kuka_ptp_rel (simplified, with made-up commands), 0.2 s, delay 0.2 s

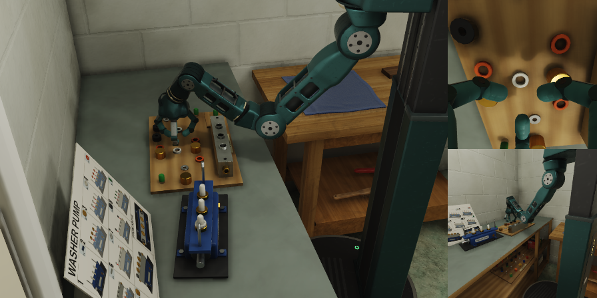R joints 0 33 96 -15 -92 -161, 581 -34 63, -1 0 -100, -90 43 1, 39, tips 0 -28 136, 24 14 136, -24 14 136. Torso joints 592. Base. Camera 333 1253 934, 6 -82 -57, -100 -7 -2

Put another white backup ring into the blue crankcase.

PTP_REL {A1 0.09, A2 -0.17, A3 -0.62, A4 0.05, A5 0.77, A6 0.15}
GRIP(39.0)
